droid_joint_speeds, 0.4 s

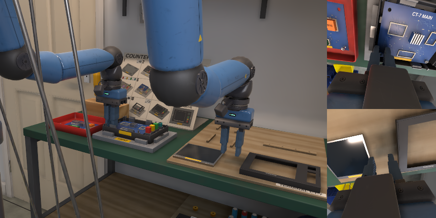R joints 6 7 88 0 -95 -6, 477 -259 49, 0 0 -100, 0 -100 0, 30. L joints -8 7 88 0 -95 8, 478 158 51, 1 0 -100, 0 -100 0, 13. Torso joints 823. Base. Camera -306 -431 357, 87 43 -25, 46 -89 4

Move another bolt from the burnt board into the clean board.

[0.00, 0.00, 0.00, 0.00, 0.00, 0.00, 0.68, -0.01, 0.00, 0.04, 0.00, -0.03, 0.01, 0.86, 0.000, 0.000, 0.000, 0.000]
